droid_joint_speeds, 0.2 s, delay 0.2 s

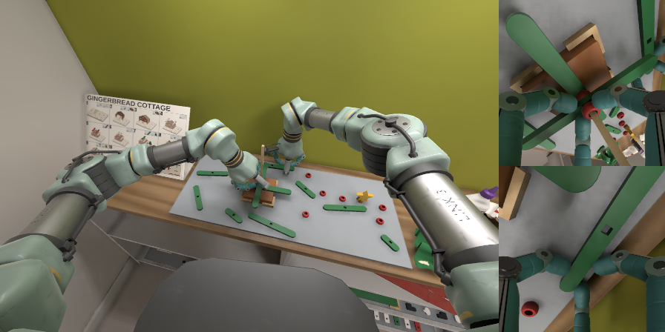R joints 88 4 -115 45 -99 82 -159, 643 -73 9, 4 -1 -100, 100 -9 4, 27, tips 0 -22 132, 19 11 132, -19 11 133. L joints 66 30 -73 104 -134 84 38, 516 23 56, 19 -44 -88, 97 -8 24, 19, tips 0 21 133, 12 -7 131, -16 -8 133. Torso joints 254. Base. Camera 105 9 567, 69 7 -72, 11 -99 0

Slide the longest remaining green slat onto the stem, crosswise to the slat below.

[0.00, 0.01, 0.00, 0.02, 0.00, 0.00, 0.01, 0.96, 0.000, 0.000, 0.000, 0.000, 0.000, 0.000, 0.000, 0.000, 0.000, 0.18, 0.15, 0.00, 0.35, -0.21, 0.35, 0.51, 0.74, 0.000, 0.028, -0.002, 0.028, -0.019, 0.005, -0.026, -0.022, -0.002, 0.000, 0.000, 0.000, 0.00]
